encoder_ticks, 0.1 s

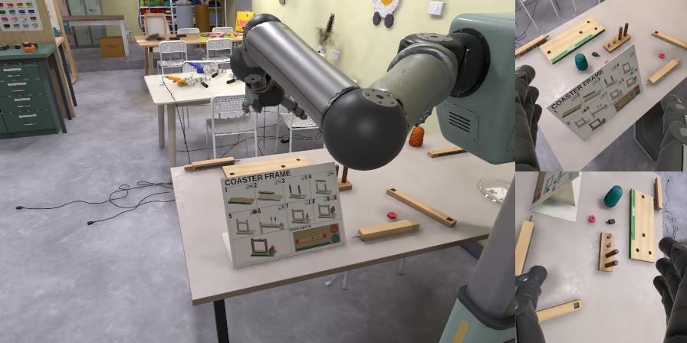R joints 51 59 -49 117 -62 2 120, 517 -126 1171, 24 67 -71, 89 14 43, 117, tips 0 -69 146, 23 66 147, 0 66 147, -23 66 147. L joints 95 135 -78 132 -58 35 150, 319 453 1294, 62 -46 -64, -66 -75 -10, 126, tips 0 76 145, 23 -74 147, 0 -74 147, -23 -74 147. Torso joints 925. Base. Camera -496 748 1594, 83 -26 -49, -29 -96 1
2628,2721,1493,3384,1344,2070,3419,117,0,-69,146,23,66,147,0,66,147,-23,66,147,3130,3580,1157,3544,1383,2452,3751,126,0,76,145,23,-74,147,0,-74,147,-23,-74,147,925,0,0,2048

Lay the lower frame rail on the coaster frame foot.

2580,2752,1456,3388,1379,2022,3214,101,0,-60,146,23,56,147,0,56,147,-23,56,147,3130,3579,1157,3544,1383,2451,3752,126,0,76,145,23,-74,147,0,-74,147,-23,-74,147,926,0,0,2048
